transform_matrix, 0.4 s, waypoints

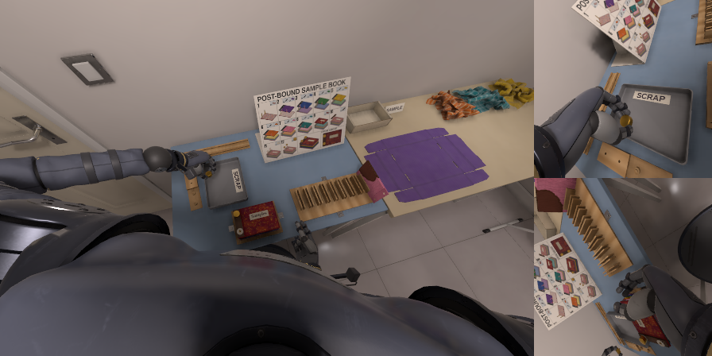R 264 -62 125, 82 58 3, 26 -33 -91, 16, tips 15 32 125, 24 62 125, 7 63 126, -9 40 66, -21 39 59. L 387 320 113, -8 -7 -99, -95 31 5, 18, tips 15 -29 124, 24 -61 126, 6 -63 125, -9 -40 58, -20 -38 54. Base. Head 13 63. Camera 112 15 736, 44 11 -89, 23 -97 0
right matrix: 0.515 0.257 0.818 0.264 -0.750 -0.326 0.575 -0.062 0.414 -0.910 0.025 0.125; gripper: 0.016; thumb: 0.015 0.032 0.125; index: 0.024 0.062 0.125; middle: 0.007 0.063 0.126; ring: -0.009 0.040 0.066; little: -0.021 0.039 0.059
left matrix: -0.303 -0.950 -0.079 0.387 -0.948 0.309 -0.074 0.320 0.094 0.052 -0.994 0.113; gripper: 0.018; thumb: 0.015 -0.029 0.124; index: 0.024 -0.061 0.126; middle: 0.006 -0.063 0.125; ring: -0.009 -0.040 0.058; little: -0.020 -0.038 0.054
base: 0.000 0.000 0.000
head: 0.234 1.100

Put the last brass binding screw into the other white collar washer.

right matrix: 0.515 0.258 0.818 0.263 -0.750 -0.326 0.575 -0.062 0.415 -0.910 0.025 0.125; middle: 0.006 0.063 0.125
left matrix: 0.094 -0.996 0.006 0.351 -0.988 -0.094 -0.122 0.246 0.122 0.006 -0.993 0.101; gripper: 0.003; thumb: 0.016 -0.038 0.122; index: 0.023 -0.057 0.124; middle: 0.006 -0.058 0.124; ring: -0.010 -0.040 0.058
base: 0.000 0.000 -0.001
